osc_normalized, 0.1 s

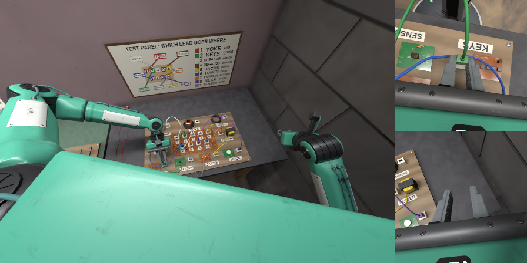R 499 -303 239, 70 0 -71, 10 -99 10, 30. L 321 242 61, -57 -24 -79, -40 92 1, 17. Base. Camera 122 14 737, 52 11 -85, 20 -98 0

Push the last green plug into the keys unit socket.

[0.000, 0.000, 0.000, 0.000, 0.000, 0.000, 0.46, 0.002, 0.001, -0.015, 0.000, 0.000, 0.000, 1.00, 0.000, 0.000, 0.000]
